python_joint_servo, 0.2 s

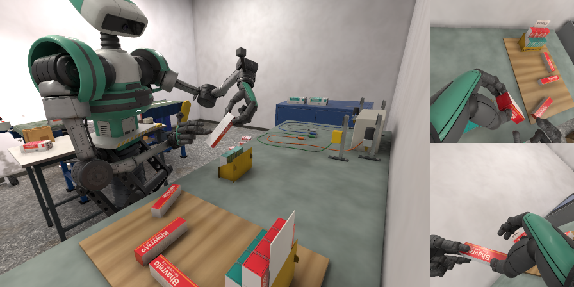R joints 7 9 -66 104 -107 -105 145, 366 -50 190, 98 -15 10, -18 -86 48, 46, tips 14 17 124, 24 78 126, 6 78 125, -10 41 61, -22 41 55. L joints 60 26 -46 92 84 -83 49, 456 -30 227, -58 -51 -63, -81 42 41, 23, tips 15 -28 124, 24 -67 125, 6 -66 125, -10 -42 56, -22 -42 51. Torso joints 333. Base. Camera 590 -684 376, -27 90 -33, 96 27 -5
right.servo_j([0.129, 0.157, -1.147, 1.809, -1.865, -1.839, 2.530])
right.gripper.move(0.046)
right.move_thumb(0.014, 0.017, 0.124)
right.move_index(0.024, 0.078, 0.126)
right.move_middle(0.006, 0.078, 0.125)
right.move_ring(-0.010, 0.041, 0.061)
right.move_little(-0.022, 0.041, 0.055)
left.servo_j([1.041, 0.450, -0.801, 1.612, 1.467, -1.447, 0.855])
left.gripper.move(0.023)
left.move_thumb(0.015, -0.028, 0.124)
left.move_index(0.024, -0.067, 0.125)
left.move_middle(0.006, -0.066, 0.125)
left.move_ring(-0.010, -0.042, 0.056)
left.move_little(-0.022, -0.042, 0.051)
torso.move(0.333)
base.move(0.000, 0.000, 0.000)

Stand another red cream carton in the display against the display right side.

right.servo_j([0.058, 0.205, -1.120, 2.024, -1.821, -1.831, 2.265])
right.gripper.move(0.048)
right.move_thumb(0.015, 0.015, 0.124)
right.move_middle(0.006, 0.079, 0.125)
right.move_ring(-0.010, 0.041, 0.065)
right.move_little(-0.021, 0.039, 0.059)
left.servo_j([1.104, 0.485, -0.800, 1.649, 1.420, -1.475, 0.837])
left.gripper.move(0.008)
left.move_thumb(0.016, -0.038, 0.122)
left.move_index(0.023, -0.061, 0.124)
left.move_middle(0.006, -0.062, 0.124)
left.move_ring(-0.011, -0.043, 0.056)
